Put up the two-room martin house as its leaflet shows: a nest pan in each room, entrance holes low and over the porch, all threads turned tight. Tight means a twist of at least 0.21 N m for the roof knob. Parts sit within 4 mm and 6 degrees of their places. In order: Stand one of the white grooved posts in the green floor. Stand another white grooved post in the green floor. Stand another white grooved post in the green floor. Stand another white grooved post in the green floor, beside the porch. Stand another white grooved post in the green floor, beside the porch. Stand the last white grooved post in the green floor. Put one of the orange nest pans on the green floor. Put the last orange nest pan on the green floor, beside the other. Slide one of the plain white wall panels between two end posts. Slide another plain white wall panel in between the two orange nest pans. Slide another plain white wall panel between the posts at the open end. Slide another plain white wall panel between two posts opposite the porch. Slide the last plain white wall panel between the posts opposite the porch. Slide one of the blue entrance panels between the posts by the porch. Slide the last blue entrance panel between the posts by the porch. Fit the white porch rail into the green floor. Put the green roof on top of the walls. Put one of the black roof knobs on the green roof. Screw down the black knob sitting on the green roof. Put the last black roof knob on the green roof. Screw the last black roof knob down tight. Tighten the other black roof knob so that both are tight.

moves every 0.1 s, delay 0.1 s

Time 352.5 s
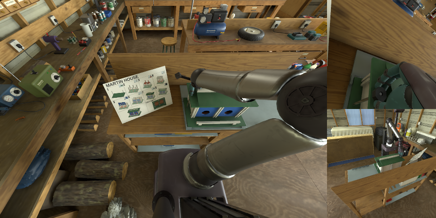C556 R552629372500600500536500593020t511528624i525563625m507564625r490543556l478542551e563529273 E500556

Rt500497500i500503500m500503500
Rt500496500i500505500m501505500
Rt503494500i499508500m500507500r500498504l501498504
Rt503496500i499506500m500505500l500499503
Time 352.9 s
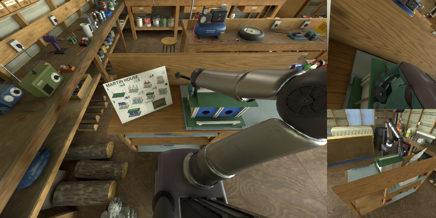C556 R552629372500600500537500593029t511524624i525567625m507569625r490543556l478542551e563529273 E500556

Rt503498500m499502500r500498507l501498505
R501500499500497500500t502501500r500500504l500500503
R501500498499483500500r500500504l500500503e518503496
R501501498499468500500l500500502e546512494
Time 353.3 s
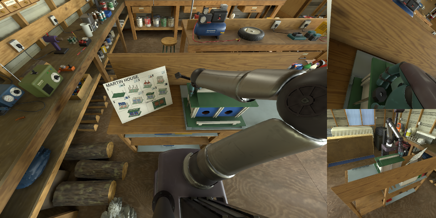C556 R552629372500600500535500594036t515521624i524572625m506572625r490541563l478540556e563529273 E500556

R501500499500456500500r500500502
R502498500501452501500r500500502l501500501
R501497500501452501500l501500501e600559502
R501498500501452501500r500499501
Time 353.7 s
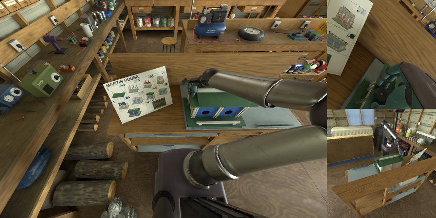C556 R552630372500600499485501599035t515522624i524572625m506572625r490541565l479540558e584537272 E500556

R500499499501452500500l500499501
R500500499501453500500
R500500499500466500500
R500500499500481500500
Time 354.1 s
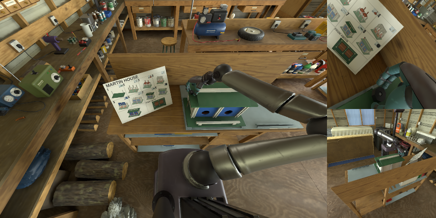C556 R551629372500600500435500576035t515522624i524572625m506572625r490540566l479539559e613562276 E500556

R499500499
hold
hold
Rt500504500i500496500m500495500
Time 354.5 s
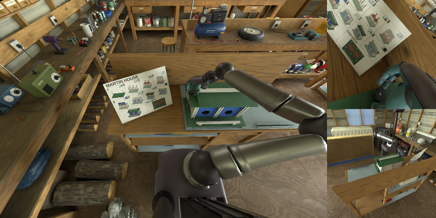C556 R552630372500600500427500569035t515522624i524572625m506572625r490540566l479539559e618570279 E500556

hold
Ri500496500m500495500
Rt500503500i500496500m500495500
Ri500496500m500495500
